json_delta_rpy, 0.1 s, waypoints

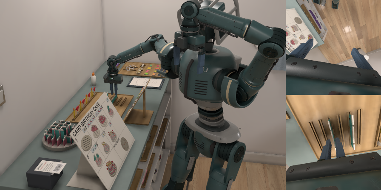R 88 -697 67, -1 0 -100, 63 -78 0, 13. L 314 161 540, 0 0 -100, 0 100 0, 110. Base. Camera 1218 1054 1001, -56 -72 -42, -79 62 -1

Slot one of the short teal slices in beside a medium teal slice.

{"right": {"position": {"x": -0.6, "y": 0.7, "z": -28.0}, "rotation": {"roll": 0.0, "pitch": 0.1, "yaw": -0.3}}, "left": {"position": {"x": -0.1, "y": -0.1, "z": 0.1}}, "base": {"forward": 0.0, "left": 0.1, "turn_left": 0.0}}
